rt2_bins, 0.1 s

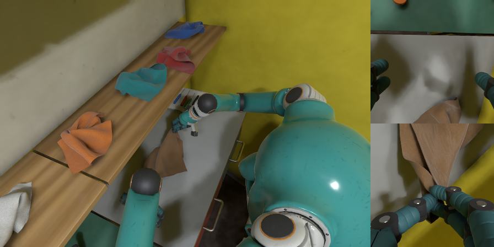R 500 -143 949, 61 1 -79, 56 70 44, 0, tips 0 -4 145, 12 6 147, -12 4 147. L 435 243 978, 30 0 -95, 95 0 30, 105, tips 0 62 146, 12 -60 147, -12 -60 147. Base. Camera 141 428 1659, 34 -61 -71, -91 -42 -7

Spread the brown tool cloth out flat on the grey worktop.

0 128 128 128 128 128 128 255 128 128 128 128 128 128 128 128 128 128 120 125 128 128 128 75 128 127 128 128 130 128 128 130 128 128 128 128
